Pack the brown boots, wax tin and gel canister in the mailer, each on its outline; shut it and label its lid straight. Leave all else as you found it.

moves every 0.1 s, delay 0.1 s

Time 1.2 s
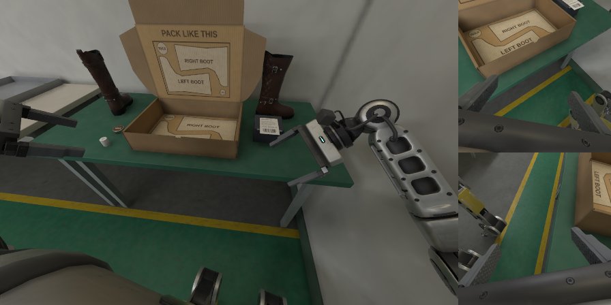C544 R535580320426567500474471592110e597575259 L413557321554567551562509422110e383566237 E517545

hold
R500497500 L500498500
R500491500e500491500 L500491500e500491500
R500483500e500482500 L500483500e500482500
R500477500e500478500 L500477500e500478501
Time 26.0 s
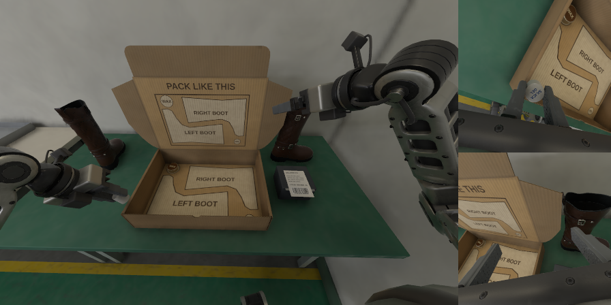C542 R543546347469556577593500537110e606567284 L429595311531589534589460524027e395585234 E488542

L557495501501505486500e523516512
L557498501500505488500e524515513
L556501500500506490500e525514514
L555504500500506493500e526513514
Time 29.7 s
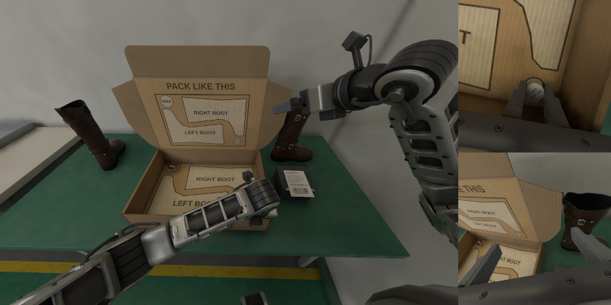C542 R543546347469556577593500537110e606567284 L518626310500597526600500499027e452587271 E488542

hold
hold
R501501501500500500496 L500498500
R508505504501499498500 L500488500
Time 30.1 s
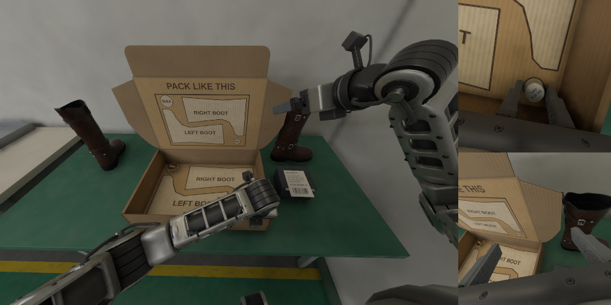C542 R543546347469556577593500537108e606567284 L518626310500597526600500499037e452587271 E488542

R518510509502498497500 L500477500
R526517514502495497500 L500467500
R531522517503492496500e510513467 L499461501501501499500e499486514
R534525518504490497500e505517467 L494459506505503495500e485485515
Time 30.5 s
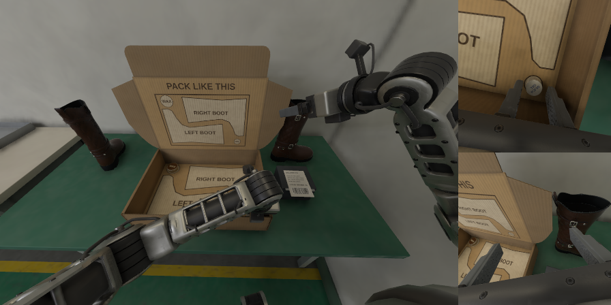C542 R552552352467555577590495542106e611570273 L518615310501597526600500498037e452583275 E488542

R534528518504489498500 L486460511510505492500
R533529519504488499500 L476462514512504491500
R532529519504486501500 L468466515511503491500
R530529518503485503500 L463470514508503490500
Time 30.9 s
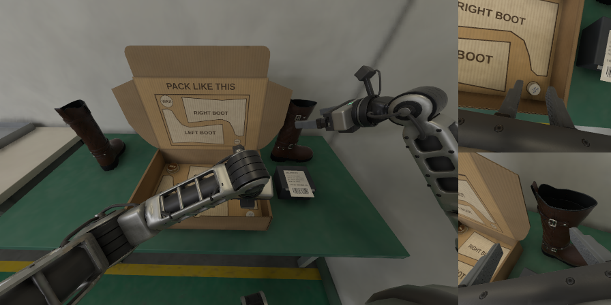C542 R567564360454552573581491557106e611576263 L510598315514591539599489492037e437579278 E488542

R527529518503485505500e491509505 L462472512505503489500
R525527517504485506500 L460474509504503489500
R522527516503485507500 L458476507505503490500
R519525516503485508500 L457477506506502492500e459499478
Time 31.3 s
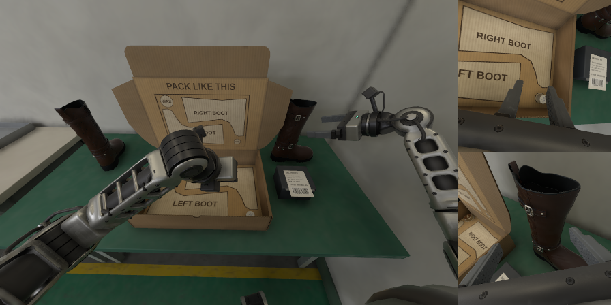C542 R579576368435543562567494574106e607579268 L493585319530584546595474485037e417579271 E488542

R515525516503485508500 L456477505506500493500e463498476
R510523516503488508500 L457479503506499495500e465496476
R505521515503490507500 L457480502507499498500e467493476
R498517513502493506500 L456480501508498501500e468491476
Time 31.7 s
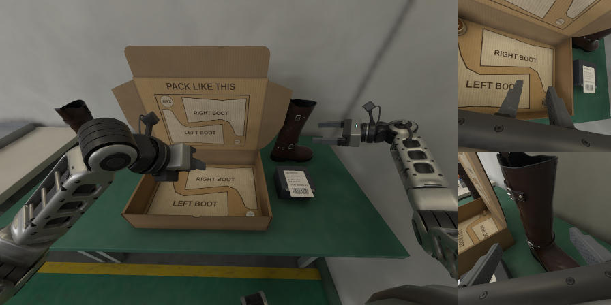C542 R584586374418531548550498586106e601574283 L473575321537576554593467482037e401577261 E488542

R493512511500496504500 L454479501509497503500e469488475
R493508507 L452478500510496505500e471486474
R497503503500500500500 L452478499510496507500e472484472
L452478498509495509500e475483473
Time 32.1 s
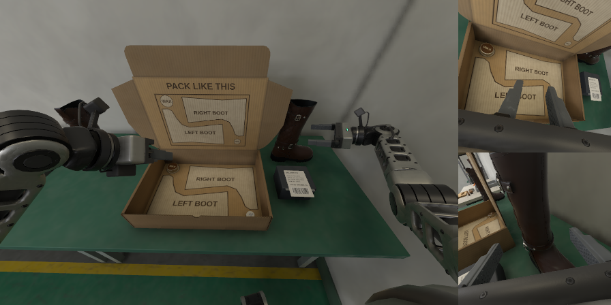C542 R582591378414526543545500589106e597572290 L453566321531569566595475482037e388570249 E488542

R501500500 L451478498509494510500
L451477498509493510500
L452476498509492509500
L455478498507491507500
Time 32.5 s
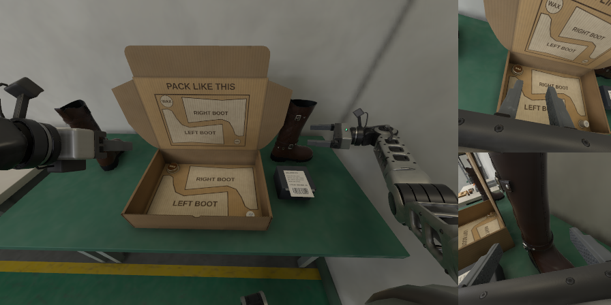C542 R582591378414526544545500589106e597572290 L431556320515562577599491489037e379562236 E488542

L459480498505491505500e490485478
L468483499504492504500
L478488499503493503500
L488494500501495502500
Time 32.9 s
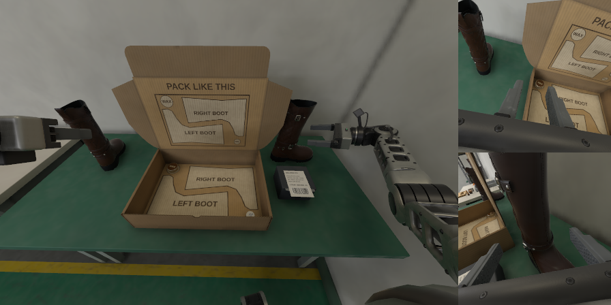C542 R582591378414526544545499589106e597572290 L416548319500557582600499501037e375556229 E488542

L495498500500498501500
hold
hold
R490503505
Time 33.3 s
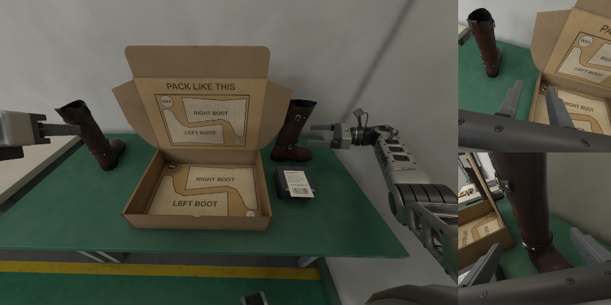C542 R582591378414526544545500589106e597572290 L413547319497556583600500504037e375556229 E488542

R479506510
R471508514
R468509515499500500500
R471509514
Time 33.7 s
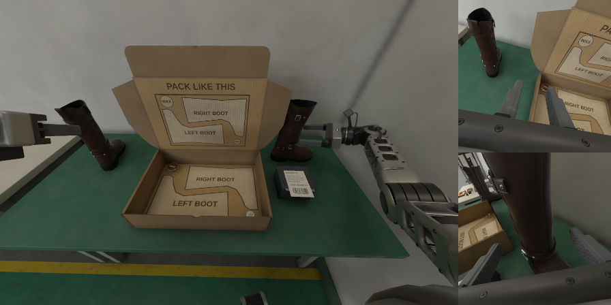C542 R574593382414526544545499589106e594573292 L413547319497556583600500504037e375556229 E488542

R477507512
R483506509
R487504507
R492502504
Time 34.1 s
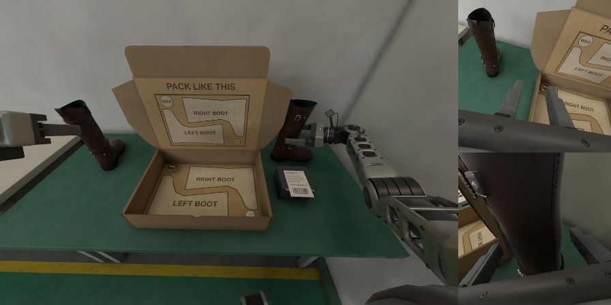C542 R563597388414526543545500589106e587573296 L413547319497556583600500504037e375556229 E488542

hold
hold
hold
R500500500500500500460
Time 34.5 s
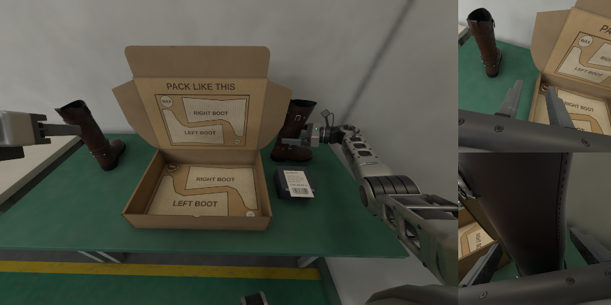C542 R561597388414526543545500589106e587574296 L413547319497556583600500504037e375556229 E488542

R500500500500500500460
R500500500500500501460
R500500500500500501460
R500500500500500500490
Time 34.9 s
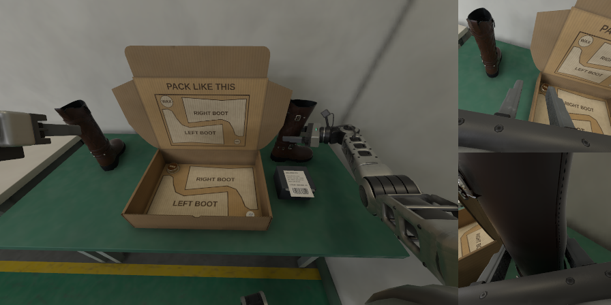C542 R561597388414526543545500589071e586573297 L413547319497556583600500504037e375556229 E488542

R500500500500500500490
R500500500500500500490
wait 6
Re507497499
hold
R501500500e509495498
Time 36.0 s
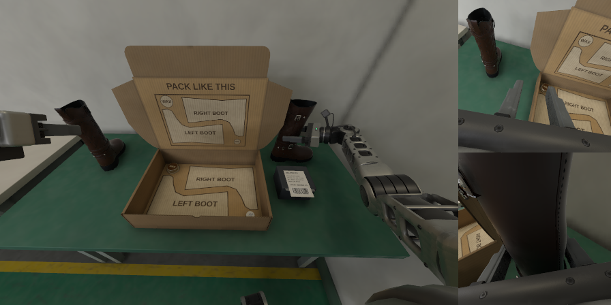C542 R561597388414526543545500589071e588573296 L413547319497556583600500504037e375556229 E488542

R502494500501501500500e511498495
R503486499503502501500e511503490
R507479498509505502500
R512476496514509504500
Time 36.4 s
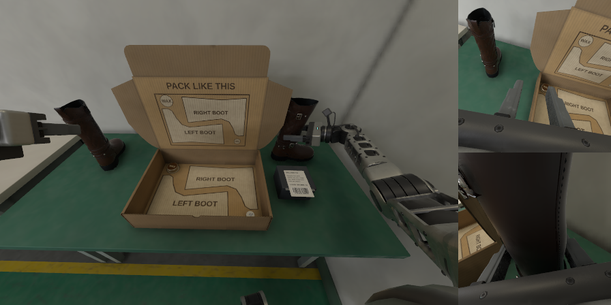C542 R562593388414523546547498588071e593574291 L413546319497556583600500504037e375555229 E488542

R517473494518512507500
R521471492521514510500
R524469490521516513500
R527469488519517515500
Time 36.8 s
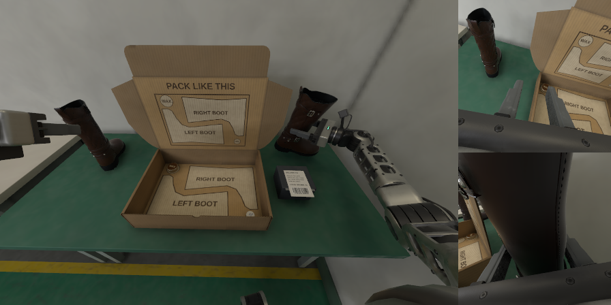C542 R570582385424498565564482574071e595584277 L413546319497556583600500504037e375556229 E488542

R530470485516518517500
R532473482513519519500
R533478478508521520500
R532485475503522520500
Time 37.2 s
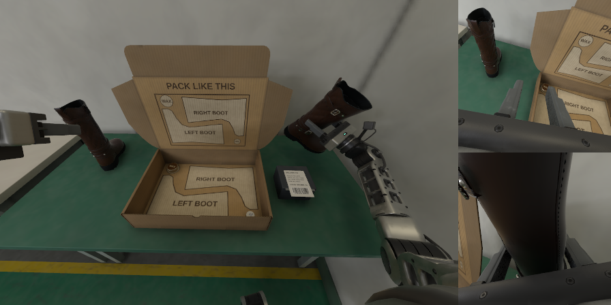C542 R582571379446469578584486552071e590593268 L413546319497556583600500504037e375556229 E488542

R528493472498522519500
R524500472495522517500
R519505475493521514500
R514508478492519512500
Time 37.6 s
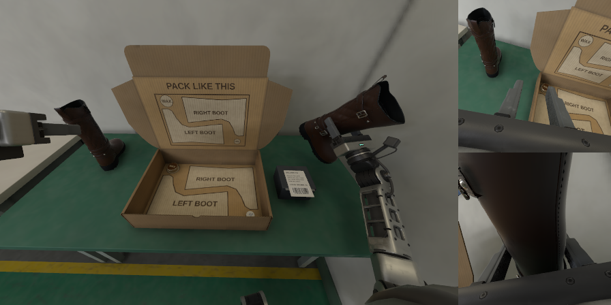C542 R596568366491462592598515516071e579603246 L413546319497556583600500504037e375556229 E488542

R511509481492517510500
R509509483492516508500
R507509485491516506500
R506510485490516506500
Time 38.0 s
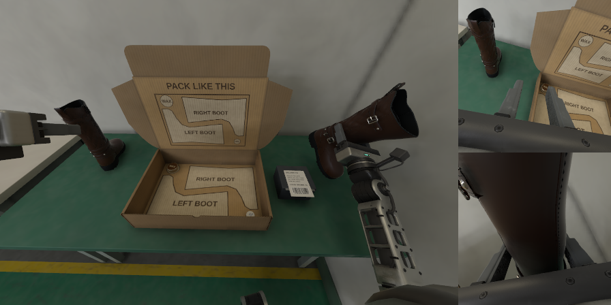C542 R601572359517474595595528490071e580602237 L413546319497556583600500504037e375556229 E488542

R507512484489517506500
R507515482488519505500
R506517480486522504500
R506518479485524504500
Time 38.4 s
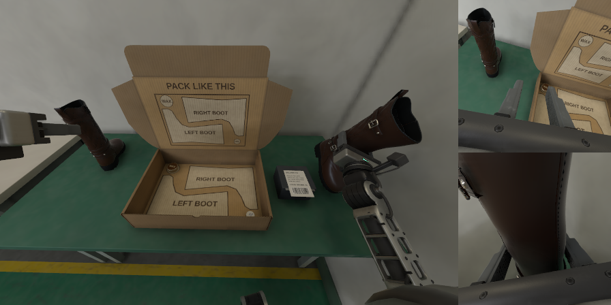C542 R604579350547495588584531456071e583600232 L413546319497556583600500504037e375556229 E488542

R505518479484525504500
R505518478484526502500
R503517479484525501500
R502516480485524500500
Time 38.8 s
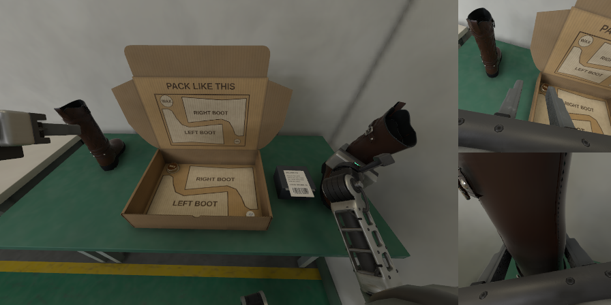C542 R606587340576517563560519422071e570605241 L413546319497556583600500504037e375556229 E488542

R501514482486523499500
R500513484488520498500
R500512490492512499500
R500512496497505500500
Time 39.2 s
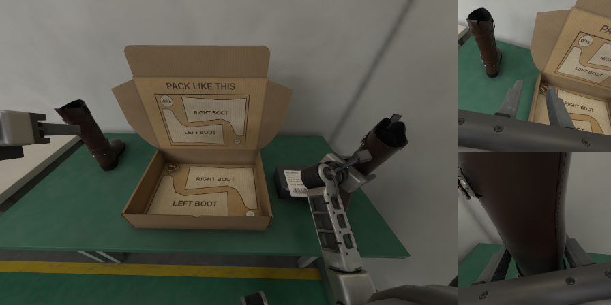C542 R606594333591525532533502405071e561606248 L413546319497556583600500504037e375556229 E488542

R500509499
hold
hold
R500501500500500500535
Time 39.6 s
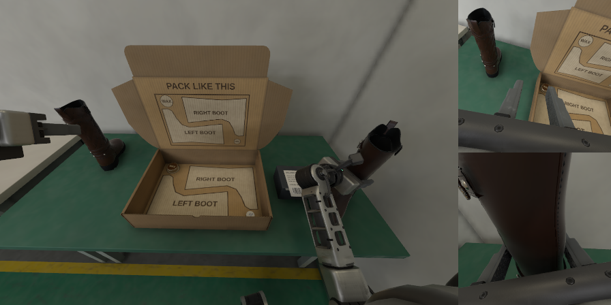C542 R606596332592526529530501405071e561606248 L413546319497556583600500504037e375556229 E488542

hold
hold
hold
hold
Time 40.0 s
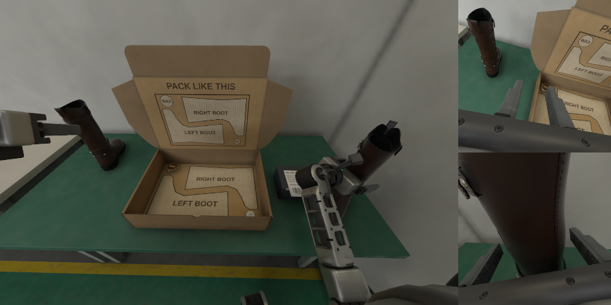C542 R606597332592526529530501405106e561606248 L413546319497556583600500504037e375556229 E488542

R492498498
R481494494
R470491490
R464490488
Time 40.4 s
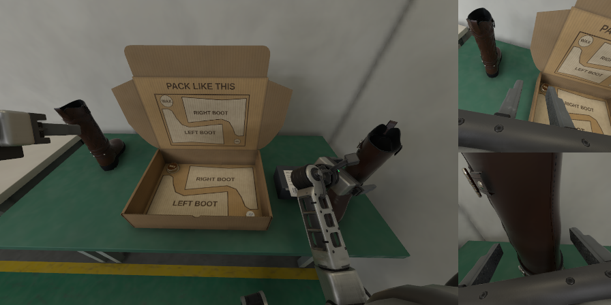C542 R599594330592526530530501405106e557607247 L413546319497556583600500504037e375556229 E488542

R466491489500496501500
R473494491501492502500
R483498490502486502500
R490502488503481502500
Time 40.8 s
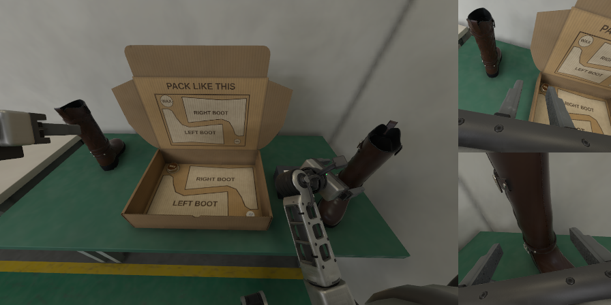C542 R587592326588528538539502408106e553607243 L413546319497556583600500504037e375556229 E488542

R499506486504477502500
R507510486504474501500
R514512488505472501500
R517513490505471501500
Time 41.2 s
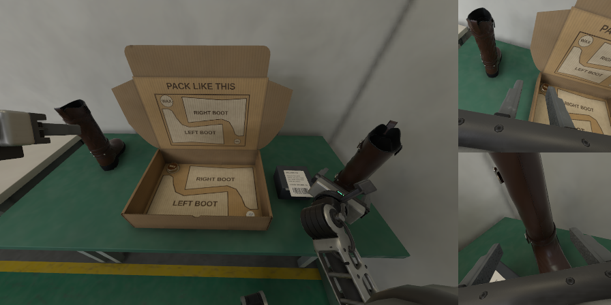C542 R589596320564525572573509432106e575597213 L413546319497556583600500504037e375556229 E488542

R518512492505471500500
R517510494505472500504e537446462
R516509495504474499500e514462472
R515507495504476498500
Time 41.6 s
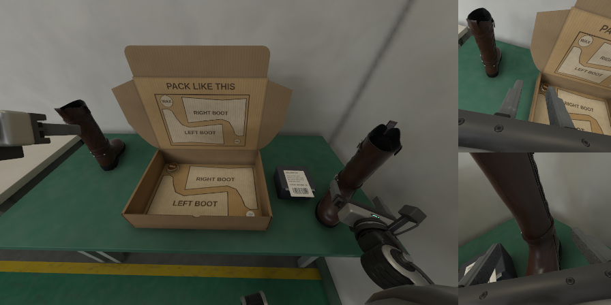C542 R596600317533520592592513464110e591579198 L413546319497556583600500504037e375556229 E488542

R515506495503479498500
R514507495502481498500
R513506495502480498500e472527509
R514505494502477498500
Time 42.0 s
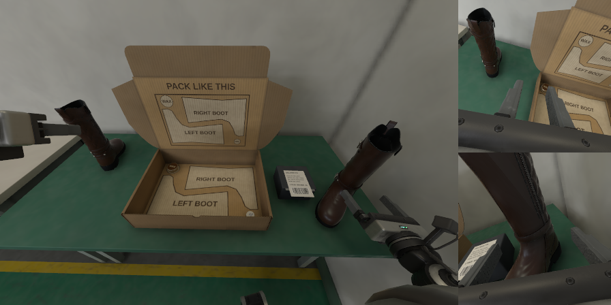C542 R604603315499515599599510499110e579582194 L413546319497556583600500504037e375556229 E488542

R517502495503475496500
R519500495504474496500
R518497497503475496500
R514496501502477496500
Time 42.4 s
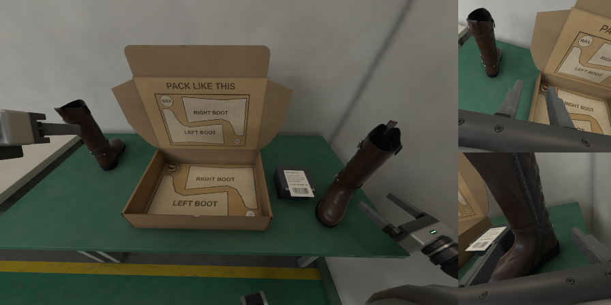C542 R612603312464511592593504536110e590584204 L413546319497556583600500504037e375555229 E488542

R507497504501482497500
R500499506501488498500
R497500504500493498500
R498500502
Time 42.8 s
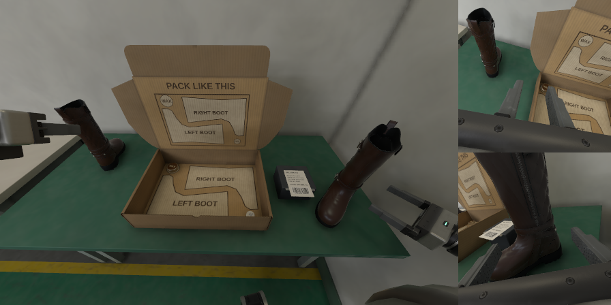C542 R613602314446512583584500554110e600582212 L413546319497556583600500504037e375555229 E488542

hold
hold
R494501510
R488503521
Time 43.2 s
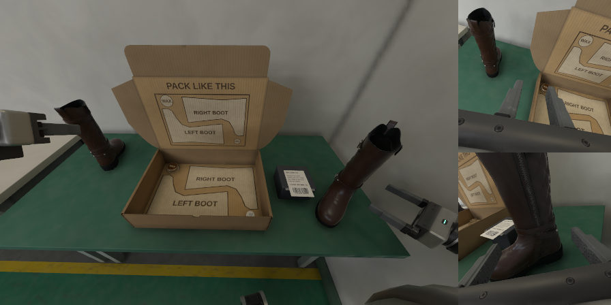C542 R612602316446512583584500555110e600583213 L413546319497556583600500504037e375556229 E488542

R482504529500501501500
R480504532
R482503529
R486503523
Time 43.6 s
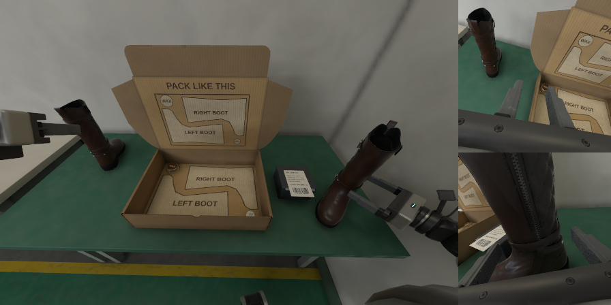C542 R604604329446512584584501554110e600586220 L413546319497556583600500504037e375555229 E488542

R489503517
R492502513
R495501507
hold
